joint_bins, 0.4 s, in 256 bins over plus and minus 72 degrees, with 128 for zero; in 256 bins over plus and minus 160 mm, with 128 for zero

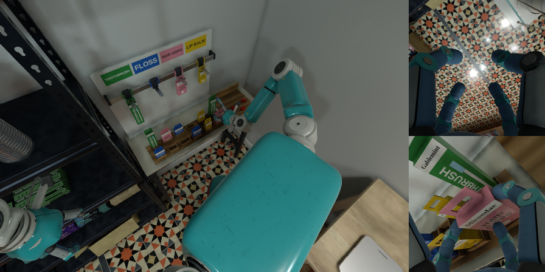R joints 67 71 -121 126 -15 -75 -46, 435 -388 105, 84 -19 -50, -49 12 -87, 124, tips 0 -98 105, 32 0 124, 0 39 123, -32 0 124. L joints 108 95 -62 114 -51 115 -36, 294 359 516, 1 0 -100, 0 -100 0, 48, tips 0 31 123, 30 0 124, 0 -30 124, -30 0 124. Torso joints 576. Base. Camera 61 186 976, 33 -39 -86, -75 -67 1

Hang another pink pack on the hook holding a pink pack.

148 135 129 139 146 130 118 250 128 128 128 128 128 128 128 128 128 128 128 128 128 128 128 127 128 128 128 97 128 128 128 128 128 128 128 128 128 128 128 128 127 128 128 128
